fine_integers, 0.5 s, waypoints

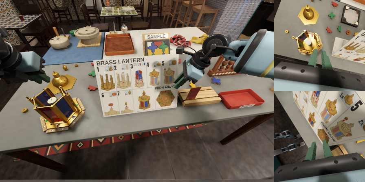R 554 -185 194, 9 36 -93, 98 -21 1, 22. L 479 335 287, 42 7 -90, 19 -98 1, 16. Base. Head 0 47. Camera 172 0 556, 68 0 -73, 0 -100 0
55373,-18474,19442,-22353,-18128,-4449,2233,47866,33494,28726,-30207,-3003,-6831,1633,0,0,0,-9,8219

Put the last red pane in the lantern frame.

58832,-32595,17630,-18745,-21443,-3503,2533,47872,33514,28631,-30206,-3007,-6803,1633,2,-3,-1,-6,8215
